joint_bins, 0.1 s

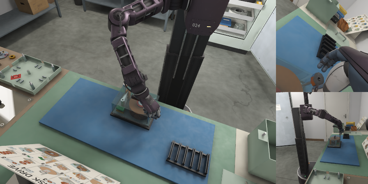R joints 78 52 -108 84 116 -33 -52, 516 -198 128, 1 -1 -100, 45 89 -1, 34, tips 8 14 105, 20 60 105, 6 60 105, -8 33 55, -18 33 50. Torso joints 825. Base. Camera 995 -225 799, -67 -6 -74, -14 99 5

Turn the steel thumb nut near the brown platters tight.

125 133 132 127 132 124 120 93 128 128 128 128 128 128 128 128 128 128 128 128 128 128 128 128 128 128 128
